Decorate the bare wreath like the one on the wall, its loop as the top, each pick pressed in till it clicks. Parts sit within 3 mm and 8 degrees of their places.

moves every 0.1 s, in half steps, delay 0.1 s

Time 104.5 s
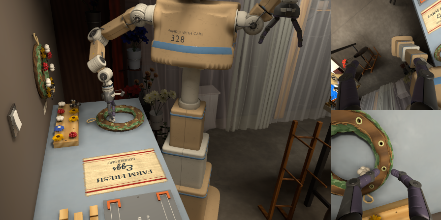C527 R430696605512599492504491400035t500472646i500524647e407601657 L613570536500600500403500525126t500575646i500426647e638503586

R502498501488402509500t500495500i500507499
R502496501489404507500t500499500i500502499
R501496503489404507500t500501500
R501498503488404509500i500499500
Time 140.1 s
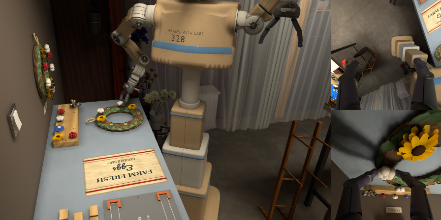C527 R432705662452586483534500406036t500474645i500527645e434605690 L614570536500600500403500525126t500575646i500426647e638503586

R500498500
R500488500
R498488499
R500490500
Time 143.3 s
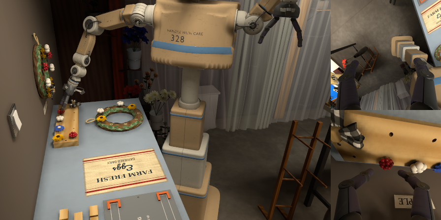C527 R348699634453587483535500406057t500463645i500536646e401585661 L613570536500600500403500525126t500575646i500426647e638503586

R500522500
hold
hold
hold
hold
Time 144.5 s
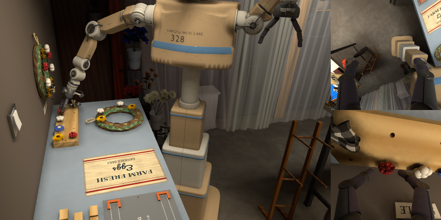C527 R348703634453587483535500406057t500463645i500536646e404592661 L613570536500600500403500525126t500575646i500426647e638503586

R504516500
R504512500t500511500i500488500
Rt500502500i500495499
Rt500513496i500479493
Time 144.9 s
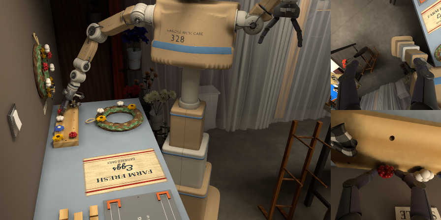C527 R348705634453587483535500406039t500472646i500528647e405595661 L613570536500600500403500525126t500575646i500426647e638503586

Rt500524490i500464483
Rt500530487i500458479
R502492501
R502474501t500530487i500457478
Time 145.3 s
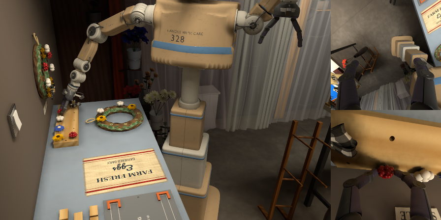C527 R348706634453587483535500406036t500474645i500526646e405596661 L613570536500600500403500525126t500575646i500426647e638503586

R503456502
R510440503
R519438506
R546458512
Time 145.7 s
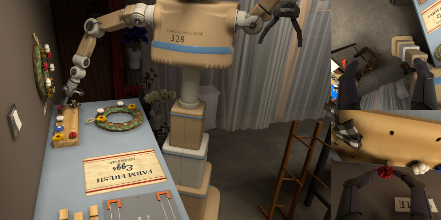C527 R348698634453586483535500406035t500474645i500526646e401586661 L613570536500600500403500525126t500575646i500426647e638503586

R574480519
R596492529
R604496531
R609496532
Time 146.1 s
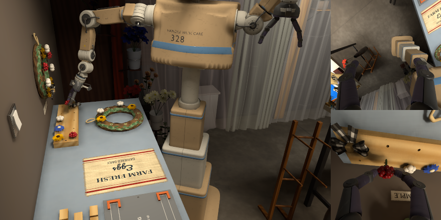C527 R362692638453587483534500406035t500474645i500526646e398575658 L613570536500600500403500525126t500575646i500426647e638503586

R611498531
R609498532e516528532
R610498533e521536540
R610498530
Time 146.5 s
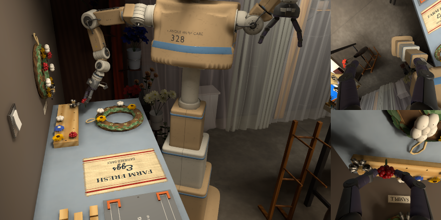C527 R385692645453587483534500406035t500474645i500526646e400577662 L613570536500600500403500525126t500575646i500426647e638503586

R608500529
R596500529
R578502524
R553508516
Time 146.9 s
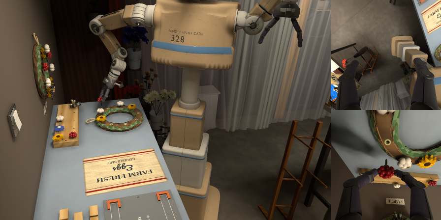C527 R407692651453587483534500406035t500474645i500526646e408587674 L613570536500600500403500525126t500575646i500426647e638503586

R528512507
R511508501
hold
R500500500
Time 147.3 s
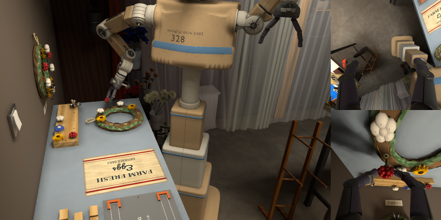C527 R415694653453587483535500406035t500474645i500526646e414593679 L613570536500600500403500525126t500575646i500426647e638503586

hold
hold
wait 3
R499498502
hold
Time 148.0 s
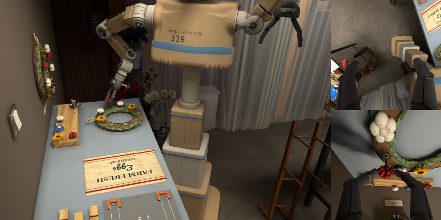C527 R415695653453587483535500406035t500474645i500526646e414593679 L613570536500600500403500525126t500575646i500426647e638503586

hold
hold
R502502501
R502506501500498500500
R500508500
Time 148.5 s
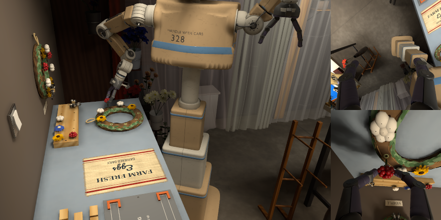C527 R414695653453587483535500406035t500474645i500526646e414593679 L613570536500600500403500525126t500575646i500426647e638503586

R499512502
R502516501
R502518501
R502524501
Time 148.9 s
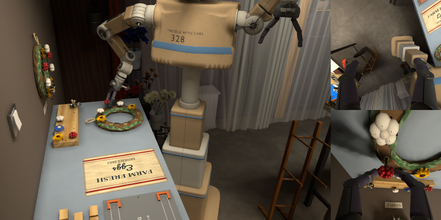C527 R414698653453587482536500407035t500474645i500526646e415595679 L613570536500600500403500525126t500575646i500426647e638503586

R503530499
R501530498
R500526500
R500516500
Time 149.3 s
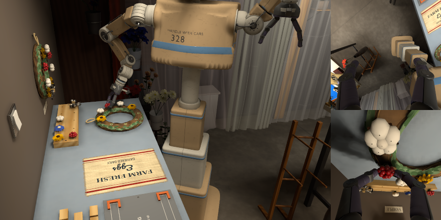C527 R414704653453586482536500407035t500474645i500526646e418599680 L613570536500600500403500525126t500575646i500426647e638503586

R502510501
R500498500
R500488500
R500488500
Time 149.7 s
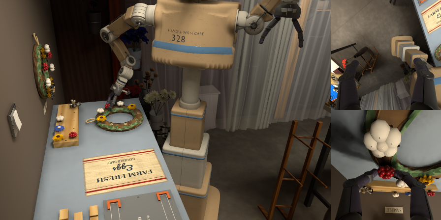C527 R414705653453586482535500406035t500474645i500526645e418599680 L614571536500600500403500525126t500575646i500426647e638504586

hold
hold
hold
hold
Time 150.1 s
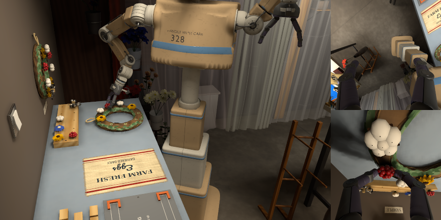C527 R414704653453587482536500407035t500474645i500526646e417598680 L613570536500600500403500525126t500575646i500426647e638503586

hold
R502500501t500515495i500476492
Rt500499500i500499500
R500482500t500498500i500502500
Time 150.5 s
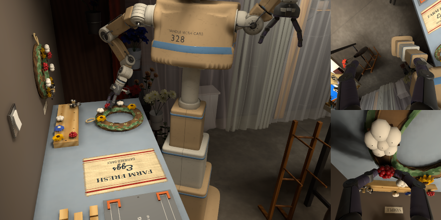C527 R414704653453587482536500407036t500474645i500526646e417599680 L613570536500600500403500525126t500575646i500426647e638503586

R497460498t500497500i500504500
R484456488500498500500t500492500i500509500
R465464476500496500500t500492501
R440478459500490500500t500494501
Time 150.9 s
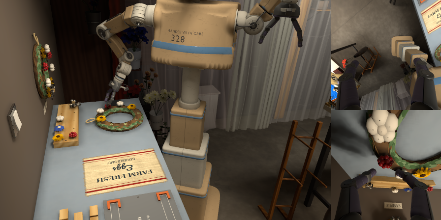C527 R412697651453587482536500407049t500467645i500533646e414594678 L613570536500600500403500525126t500575646i500426647e638503586

R422492447500486500500
R408496439500484500500
R405496437500484500500t500499500
R405496437500484500500
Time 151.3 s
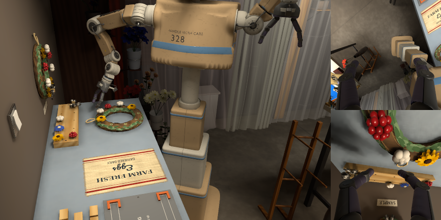C527 R395696639455586477546500411056t500463646i500536646e404585668 L613570536500600500403500525126t500575646i500426647e638503586

R406496438500486500500
R408496439501486498500
R409496442501484498500
R409496442500484500500
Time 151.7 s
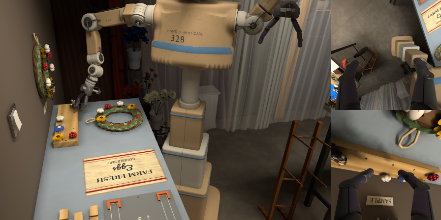C527 R374696625458586472555500417057t500463646i500536646e399580660 L613570536500600500403500525126t500575646i500426647e638503586

R413498442500486500500
R426504449500488500500
R444512461502490501500
R466526479502494501500
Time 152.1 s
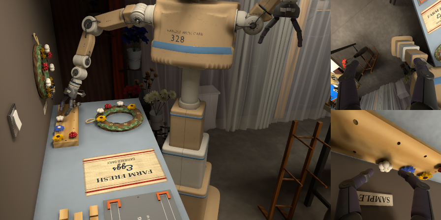C527 R357697613462587468563500423057t500463646i500536646e400585658 L613570536500600500403500525126t500575646i500426647e638503586

R487534490
R501524498
hold
hold
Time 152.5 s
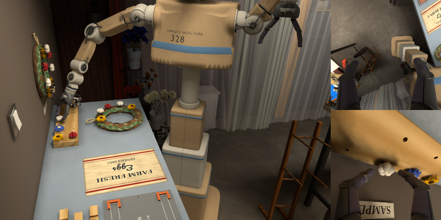C527 R354703611462587468565500424057t500463646i500536646e403595656 L613570536500600500403500525126t500575646i500426647e638504586

R502496501
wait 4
R503496502
R505494503
hold
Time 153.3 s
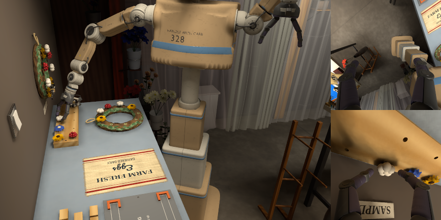C527 R354703611462587468565500424057t500463646i500536646e403595656 L613570536500600500403500525126t500575646i500426647e638503586

hold
hold
R502506501t500512500i500488500
R501514503
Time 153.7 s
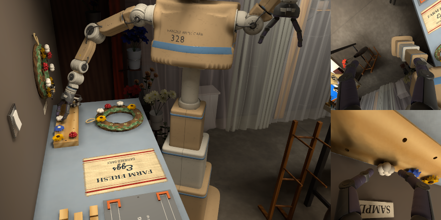C527 R354703611462587468565500424056t500463646i500536646e403595656 L613570536500600500403500525126t500575646i500426647e638503586

R502510501t500512500i500488500
Rt500505498i500492498
Rt500517494i500475491
R502496501t500528488i500461481
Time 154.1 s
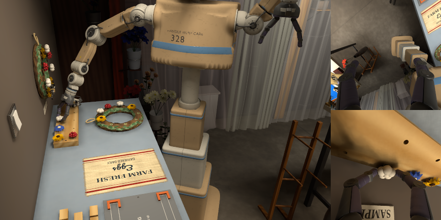C527 R354705611462587468565500424039t500472646i500528646e404597655 L613570536500600500403500525126t500575646i500426647e638503586

R501478503t500530487i500458479
R502456504t500531486i500457478
R511440501t500530487
R522438498
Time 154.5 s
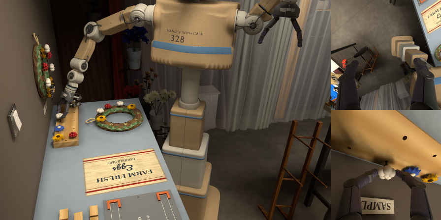C527 R354700611462587468565500424036t500474645i500527646e402593657 L613570536500600500403500525126t500575646i500426647e638503586

R549454498
R575476497
R599492496
R610496496
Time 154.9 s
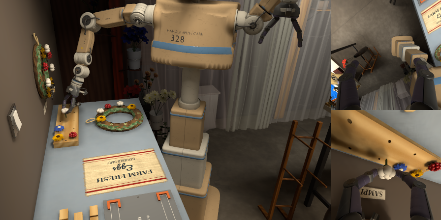C527 R366692611461587468564501424036t500474645i500527646e398580657 L613570536500600500403500525126t500575646i500426647e638503586

R612498497
R615498496498498499500
R615498496
R616498494
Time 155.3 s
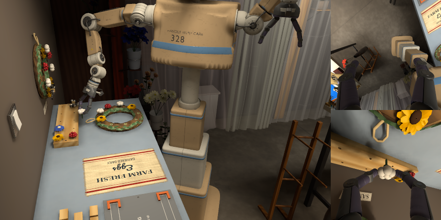C527 R389692610462587468565500424036t500474645i500527646e399581658 L613570536500600500403500525126t500575646i500426647e638503586

R615498496
R613498495
R614498493
R612498492
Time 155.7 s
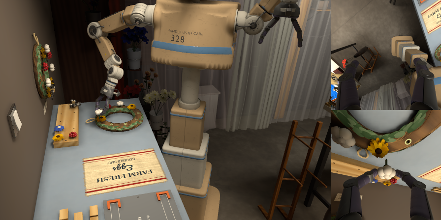C527 R413692609462587468565500424036t500474645i500527646e405593664 L613570536500600500403500525126t500575646i500426647e638503586

R611498494
R609498495
R600500497e650598527
R579504499e640564529
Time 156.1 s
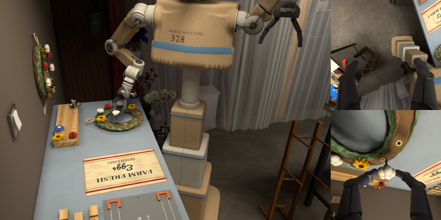C527 R438692608464587467565499424036t500474645i500527646e426616671 L613570536500600500403500525126t500575646i500426647e638503586

R552510502e598534521
R527512501e554514510
R509508500
hold
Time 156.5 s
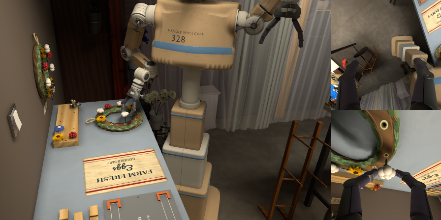C527 R447694607462587468565500424036t500474645i500527646e447625676 L614571536500600500403500525126t500575646i500426647e638503586

hold
hold
hold
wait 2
R497500501
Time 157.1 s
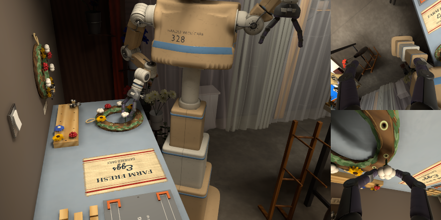C527 R447694607462587467565500424036t500474645i500527646e448625676 L614571536500600500403500525126t500575646i500426647e638503586

R496500502
R496500502
hold
hold
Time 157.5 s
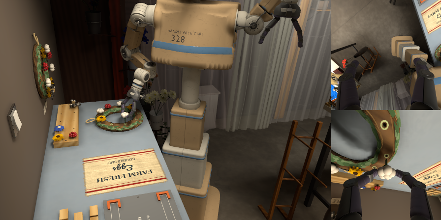C527 R447695608462587467565500424036t500474645i500527646e447625676 L614570536500600500403500525126t500575646i500426647e638503586

hold
R501500503
R502502504e512498507
R502506504e515498511
R501508503e509498508
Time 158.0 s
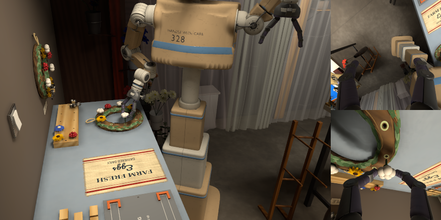C527 R447695608462587467565500424036t500474645i500527646e448624677 L614570536500600500403500525126t500575646i500426647e638503586

R499510502e503500502
R499510502
R499510502
R499510502500498500500
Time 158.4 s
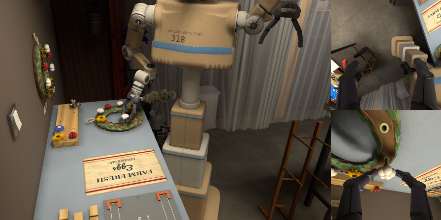C527 R447698608462587467565500424036t500474645i500527646e449624677 L614571536500600500403500525126t500575646i500426647e638503586

R499506502
hold
hold
R501510503
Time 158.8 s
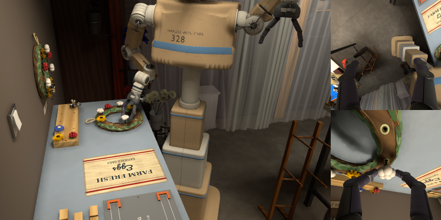C527 R447699608462587467566500425036t500474645i500527646e449624677 L614570536500600500403500525126t500575646i500426647e638503586

R501522503
R500528500
R499524502
R499516502
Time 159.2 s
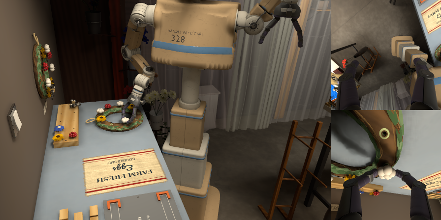C527 R447704608462586467566500425036t500474645i500527646e448625676 L614570536500600500403500525126t500575646i500426647e638503586

R501514503
hold
R501510503
R501500503
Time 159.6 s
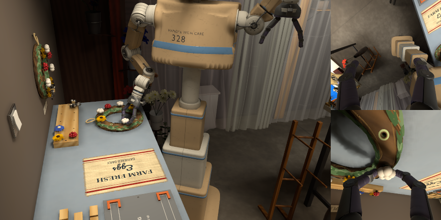C527 R447705608462586467565500424036t500474645i500527645e448625676 L614571536500600500403500525126t500575646i500426647e638503586

R501488503
R499488502
hold
hold
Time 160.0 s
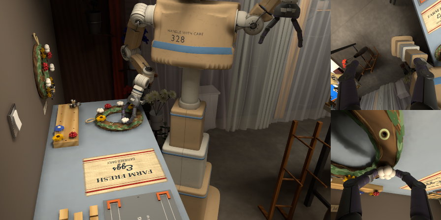C527 R447703608463587467566500425036t500474645i500527645e448625676 L613570536500600500403500525126t500575646i500426647e638504586

hold
R501500503t500516495i500476493
R501502503t500501500i500499500
R499484502t500498500i500502500
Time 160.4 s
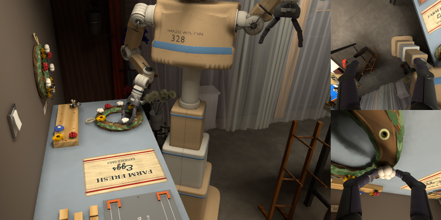C527 R447704608463587467566500425037t500474645i500528646e448625676 L614570536500600500403500525126t500575646i500426647e638503586

R496460500t500496500i500503500
R483456490t500492500i500507500
R461464480
R435480465
